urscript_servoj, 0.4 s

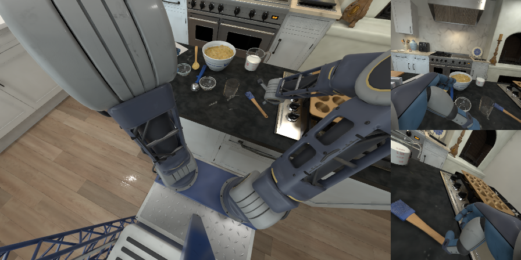R joints 31 28 41 124 -100 37 142, 698 -152 83, 21 17 -96, 67 -74 2, 17, tips 14 19 91, 14 61 92, 5 36 63, -8 34 56. L joints 56 -3 0 129 78 69 -58, 535 278 308, 39 -75 -54, -91 -40 -10, 81, tips 13 10 103, 18 -89 104, 3 -89 105, -11 -90 102. Torso joints 532. Camera 122 26 619, 44 19 -88, 39 -92 0
servoj([0.5361, 0.4858, 0.7150, 2.1710, -1.7466, 0.6403, 2.4868]) # right
rq_move(202) # right
set_thumb([0.014, 0.019, 0.091]) # right
set_index([0.014, 0.061, 0.092]) # right
set_middle([0.005, 0.036, 0.063]) # right
set_ring([-0.008, 0.034, 0.056]) # right
servoj([0.9834, -0.0528, -0.0071, 2.2595, 1.3598, 1.2075, -1.0102]) # left
rq_move(0) # left
set_thumb([0.013, 0.010, 0.103]) # left
set_index([0.018, -0.089, 0.104]) # left
set_middle([0.003, -0.089, 0.105]) # left
set_ring([-0.011, -0.090, 0.102]) # left
set_torso([0.532])

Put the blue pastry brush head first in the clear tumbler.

servoj([0.4711, 0.6004, 0.6881, 2.1290, -1.8282, 0.6967, 2.5216]) # right
rq_move(200) # right
set_ring([-0.009, 0.033, 0.055]) # right
servoj([0.9839, -0.0531, -0.0076, 2.2597, 1.3592, 1.2086, -1.0101]) # left
